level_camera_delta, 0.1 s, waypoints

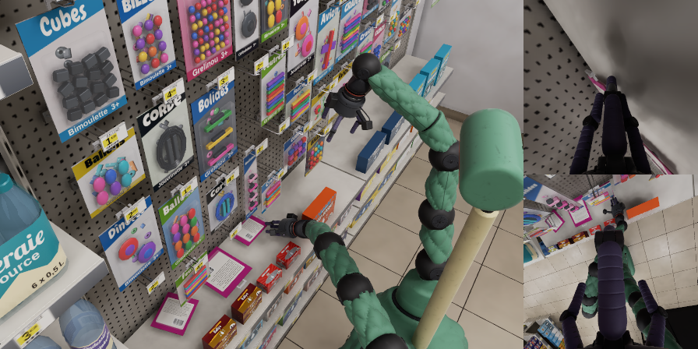R 224 861 1114, -24 97 11, 43 0 90, 102. L 33 1536 1292, -69 53 49, 43 85 -31, 28. Camera 1557, 0 69 73, 100 0 0

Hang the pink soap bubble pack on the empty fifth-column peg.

R500500500500501500501 L491499506500500500501
